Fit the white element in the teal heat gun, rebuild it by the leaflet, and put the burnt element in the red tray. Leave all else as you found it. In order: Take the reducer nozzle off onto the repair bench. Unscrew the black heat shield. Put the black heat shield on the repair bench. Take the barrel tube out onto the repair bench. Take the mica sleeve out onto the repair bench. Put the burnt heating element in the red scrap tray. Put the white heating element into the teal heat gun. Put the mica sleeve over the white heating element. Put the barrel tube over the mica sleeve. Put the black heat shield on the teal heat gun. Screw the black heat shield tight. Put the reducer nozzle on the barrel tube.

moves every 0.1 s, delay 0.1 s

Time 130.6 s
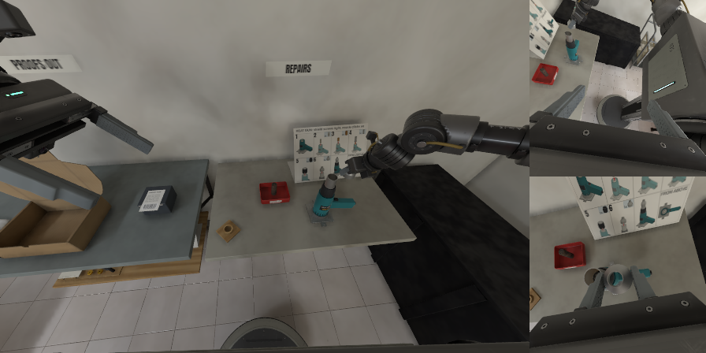C545 R579616374491585552598500518045e634540301 L455541295574567492501487401110e356537282

R469502502
R484510501
R494512500
R500510499
R501506500
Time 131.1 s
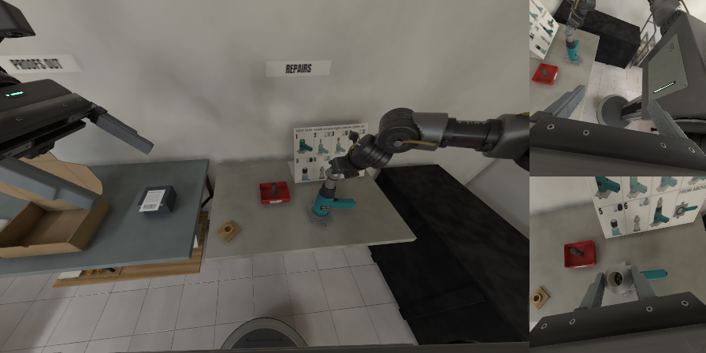C545 R568619374490585552598500519045e625540309 L455541295574567492501487401110e356537282

hold
hold
hold
R500500499
hold
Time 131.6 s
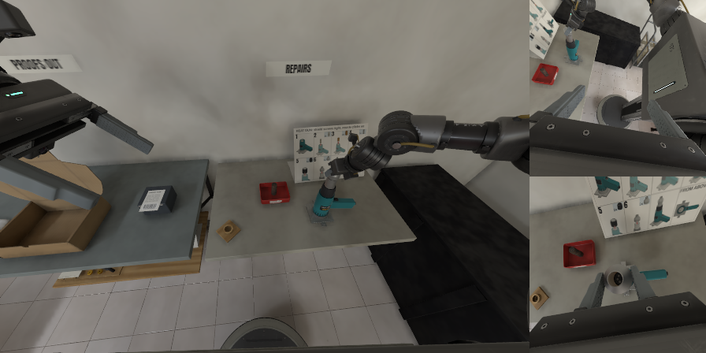C545 R568620374490585552598500519045e626541309 L455541295574567492501487401110e356537282

hold
hold
R500502502493500499500e491492506
R499503504487500498500
R499503504490500498500
R499503501
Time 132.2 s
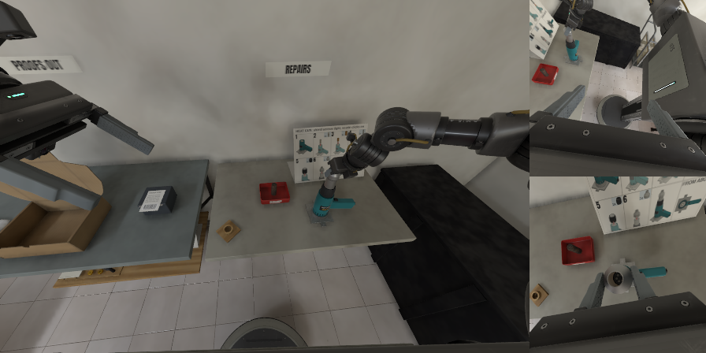C545 R568621375491590543598500519045e620539313 L455542295574567492501487401110e356538282

R501502497
R502501494
R502501495503500501500
R501502497506500501500
R500503498508500501500
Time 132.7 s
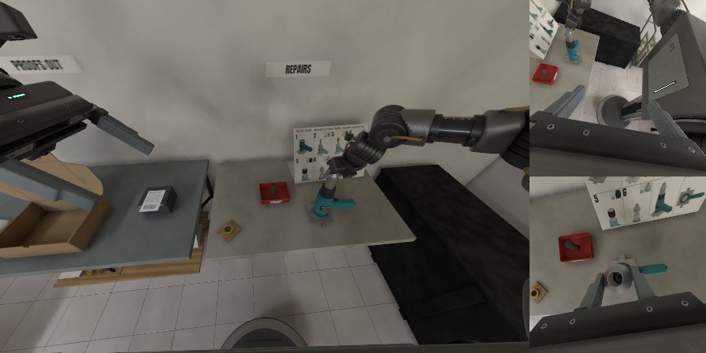C545 R568622374491589545598500519045e623540311 L455542295574567492501487401110e356538282

R500503499507500501500
R501502499504500501500
hold
hold
R501505499
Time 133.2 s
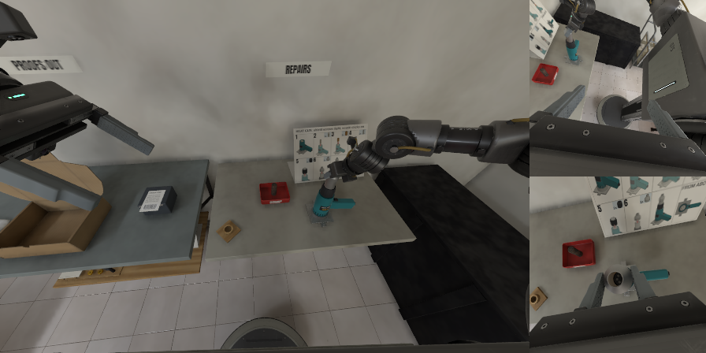C545 R568623374490585552598500519045e625542310 L455542295574567492501487401110e356538282

R501508499
R501510499
R501512499
R501511499
R501512499
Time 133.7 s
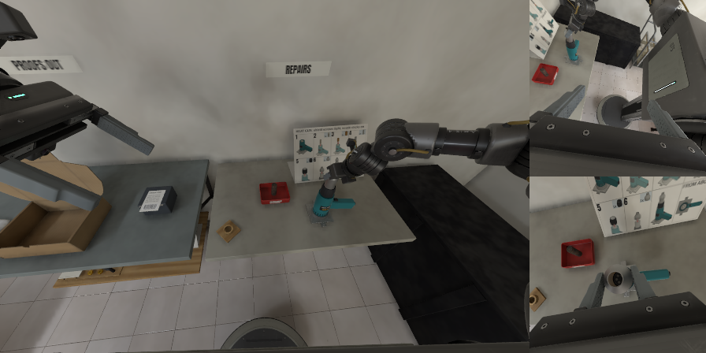C545 R568625375490584553598500519045e625544310 L455542295574567492501487401110e356538282

R501512499
hold
R501507499
R501504499
R501501499
R501498499
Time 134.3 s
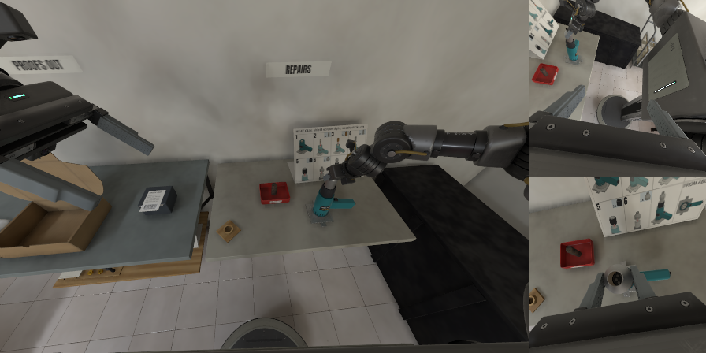C545 R568626374490584553598500519045e625544310 L455542295574567492501487401110e356538282

hold
hold
hold
R500499499
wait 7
R500499499500500500515
hold
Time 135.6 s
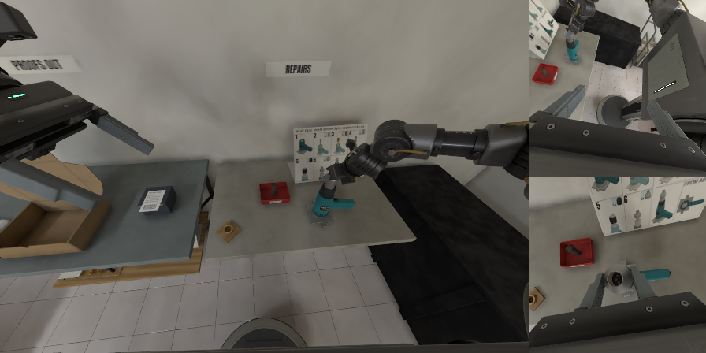C545 R568626374490585552598500519045e625544310 L455542295574567492501487401110e356538282

hold
hold
R500499500
R501493500
R501483500
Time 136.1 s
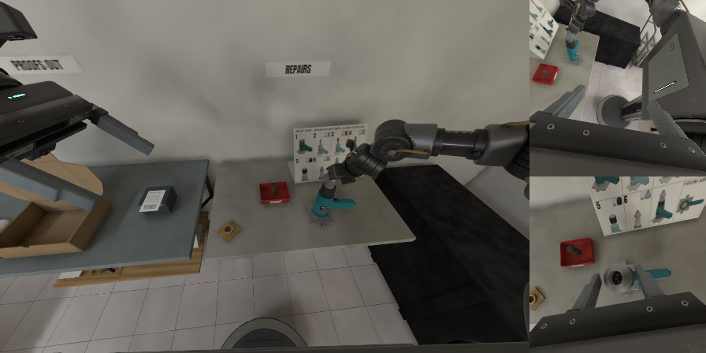C545 R568625374490585552598500519060e625543310 L455542295574567492501487401110e356538282

R501468500
R501458500
R507455504
R515460509
R528471517e509486488
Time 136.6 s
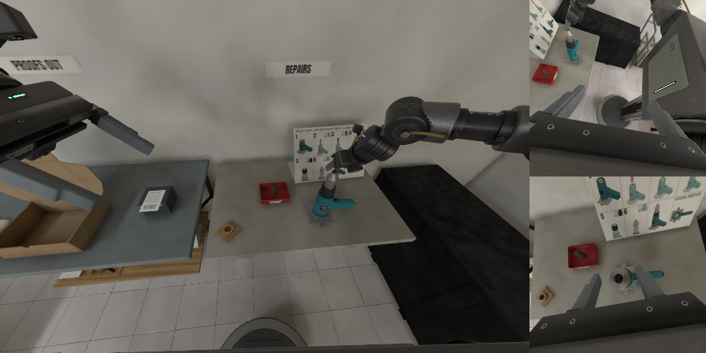C545 R570608375490585552598500519060e627533306 L455542295574567492501487401110e356538282

R538481523e511493488
R543487526e511498489
R540489524
R530491518
R517494511
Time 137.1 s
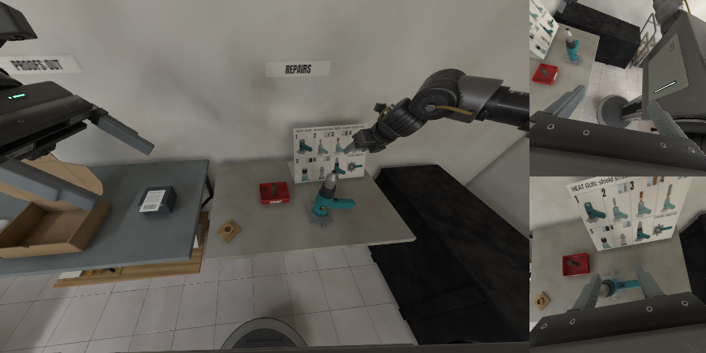C545 R588599386490585551598501519060e631531301 L455542295574567492501487401110e356538282

R508497505
hold
hold
hold
hold
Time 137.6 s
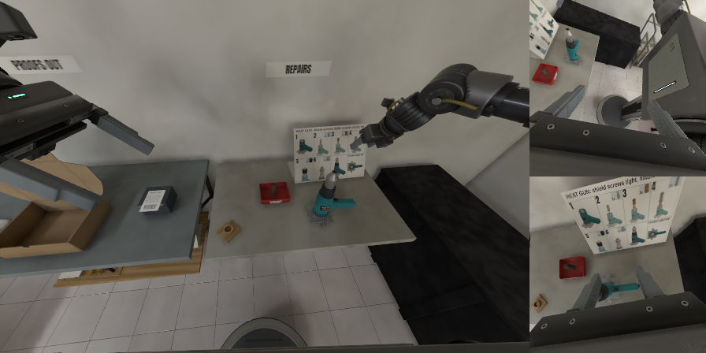C545 R591598388490585552598500519060e632531301 L455542295574567492501487401110e356538282

hold
hold
hold
hold
hold
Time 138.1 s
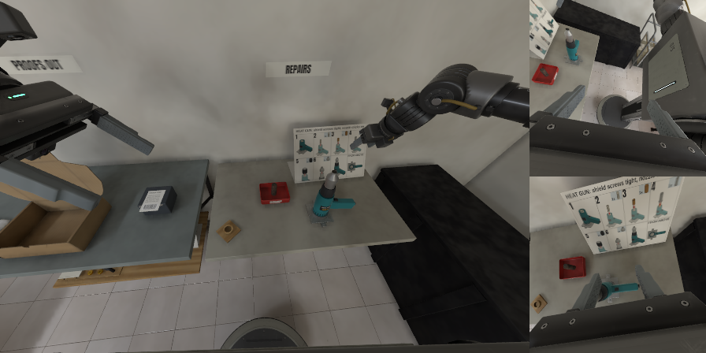C545 R591598388490585552598500519060e632531301 L455542295574567492501487401110e356538282

done
